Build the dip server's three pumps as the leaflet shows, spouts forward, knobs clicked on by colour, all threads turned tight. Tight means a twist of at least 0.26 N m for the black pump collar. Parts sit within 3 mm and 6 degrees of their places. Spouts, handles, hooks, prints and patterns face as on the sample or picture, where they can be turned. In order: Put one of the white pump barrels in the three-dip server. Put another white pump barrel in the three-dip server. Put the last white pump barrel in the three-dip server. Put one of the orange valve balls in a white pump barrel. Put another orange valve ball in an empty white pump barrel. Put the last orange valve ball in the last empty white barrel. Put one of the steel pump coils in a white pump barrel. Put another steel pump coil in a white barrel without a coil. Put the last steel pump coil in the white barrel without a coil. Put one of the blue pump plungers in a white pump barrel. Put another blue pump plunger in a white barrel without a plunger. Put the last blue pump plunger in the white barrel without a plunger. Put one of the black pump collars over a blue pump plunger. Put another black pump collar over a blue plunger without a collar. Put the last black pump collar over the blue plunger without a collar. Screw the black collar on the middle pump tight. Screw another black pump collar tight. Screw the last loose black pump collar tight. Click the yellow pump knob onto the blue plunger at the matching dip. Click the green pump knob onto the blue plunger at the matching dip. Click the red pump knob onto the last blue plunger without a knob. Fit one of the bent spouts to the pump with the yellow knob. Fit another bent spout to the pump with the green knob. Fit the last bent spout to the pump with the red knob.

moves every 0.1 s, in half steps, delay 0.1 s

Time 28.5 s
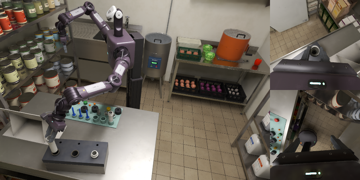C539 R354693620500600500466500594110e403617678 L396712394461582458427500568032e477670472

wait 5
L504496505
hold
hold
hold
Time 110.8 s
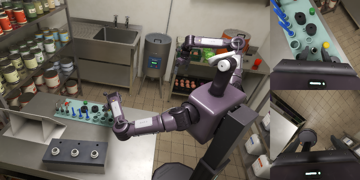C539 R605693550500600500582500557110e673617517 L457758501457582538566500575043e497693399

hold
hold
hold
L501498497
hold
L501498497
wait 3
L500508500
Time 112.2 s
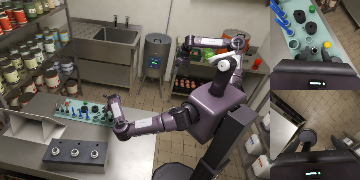C539 R605693550500600500582500557110e673617517 L457763501457582538566500575043e497694399

L501516497
hold
hold
L502498499501500502477
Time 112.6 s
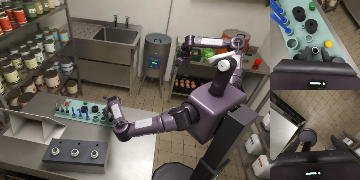C539 R605693549500600500582500557110e673617517 L456766501457582538566500575043e498695399

hold
hold
hold
hold
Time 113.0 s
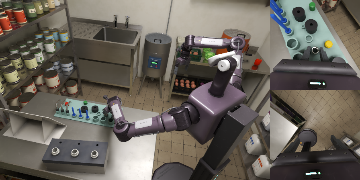C539 R605693550500600500582500557110e673617517 L456766501457582538566500575025e498695399

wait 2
L504498499500498500495
hold
L502498499500500500500
hold
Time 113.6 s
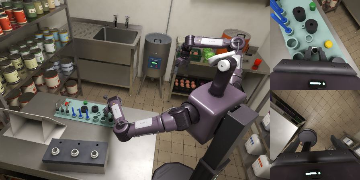C539 R605693550500600500582500557110e673617517 L457766501456582538565500576024e498695399

L502494499
L502484499
L501468497
L497446490
L491428480500498500500
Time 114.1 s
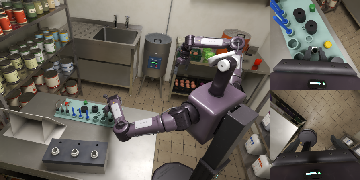C539 R605693550500600500582500557110e673617517 L457763501457582538566500576024e497694399

L479428456500496500500
L466436435500494500500e490464457
L455450420500494500500e493462447
L451462415499494498500e498466444
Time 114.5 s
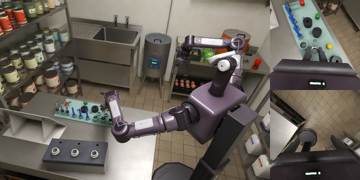C539 R605693550500600500582500557110e673617517 L452748492455582537563500577024e495688391

L452470413499492498500
L452474413500492500500
L452476411501492502500
L452476411500492500500
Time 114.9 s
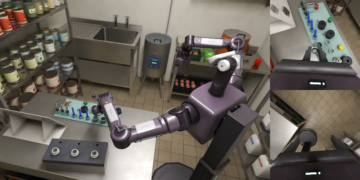C539 R604693549500600500582500557110e673617517 L441741473454582534559500581024e496680377

L450476413500492500500
L450476411498492501500
L452474411498492501500
L452474413500492500500
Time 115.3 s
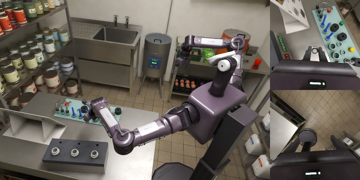C539 R604693549500600500582500557110e673617517 L429736453452582531554500584024e499672366

L452476413501492502500
L452476411501492502500
L452476411500492500500
L454476412500492500500
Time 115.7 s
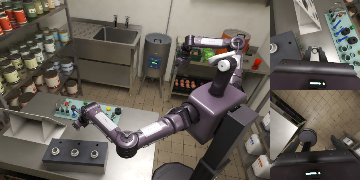C539 R605693549500600500582500557110e673617517 L418731433450582528549500587024e503665358

L452476413500492500500
L452476411500492500500
L452476413500492500500
L455478416499492503500
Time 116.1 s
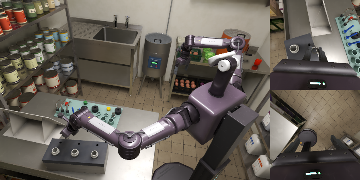C539 R605693549500600500582500557110e673617517 L407726414449582525544500590024e505661355

L463484426499494503500
L470490440500494500500
L482500464
L492506482
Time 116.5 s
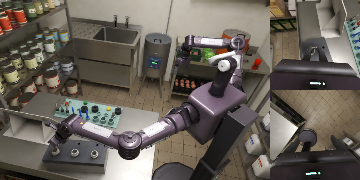C539 R605693549500600500582500557110e673617517 L398723397447582523539500592024e505662356

L499504492
hold
L506498498
hold
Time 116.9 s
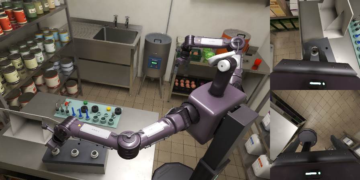C539 R604693549500600500582500557110e673617517 L396725395447582522539500592024e505662356

hold
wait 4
L506496500
hold
hold
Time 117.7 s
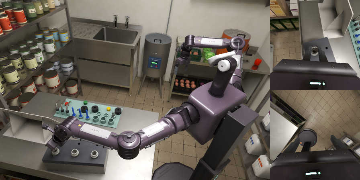C539 R604693549500600500582500557110e673617517 L397725395447582522539500592024e505662356

hold
L506506500
L506512500
L504512499
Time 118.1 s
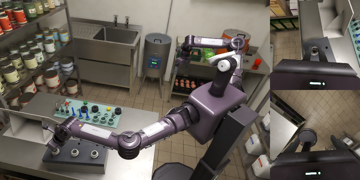C539 R605693549500600500582500557110e673617517 L397726395447582522539500592024e505662356

L504512499
L504512501
L506510500
hold
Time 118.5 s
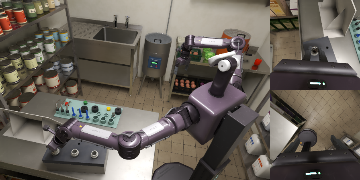C539 R605693549500600500582500557110e673617517 L397728395447582522539500592024e505662356

hold
hold
L503508501
L499504503
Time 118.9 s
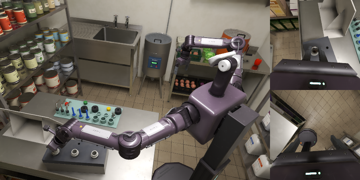C539 R605693549500600500582500557110e672617517 L397728395446581522539500592024e505662356

L500504500
L503502495
L506502494
L510502492
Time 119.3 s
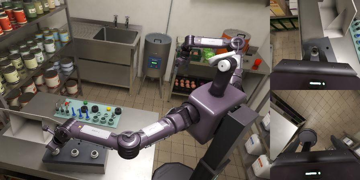C539 R604693549500600500582500557110e672617517 L396728395447582523539499592024e504663357

L513502496
L514502498
L513504500
L511504503
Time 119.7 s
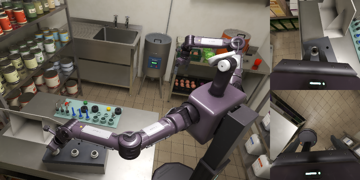C539 R605693549500600500582500557110e673617517 L397728395446581523539500592024e506661355

L510504505
L507504508
L504504507
L501504504
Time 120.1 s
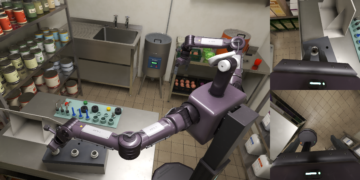C539 R605693549500600500582500557110e673617517 L397728395446582522538501592024e505661355

L499504503
L498504501
L504504499
L508506498
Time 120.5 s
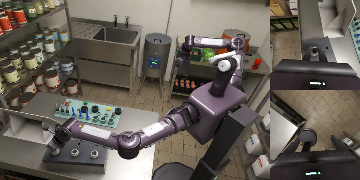C539 R605693549500600500582500557110e672617517 L397728395447582522539500592024e504663357

L510508497
L508512498
hold
hold
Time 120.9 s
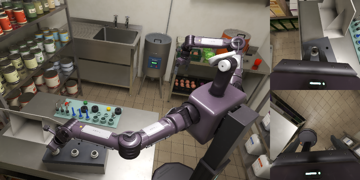C539 R605693549500600500582500557110e672617517 L397728395446581523538500592024e505662356

hold
L503508501
L499504503
L497504499
L499504496
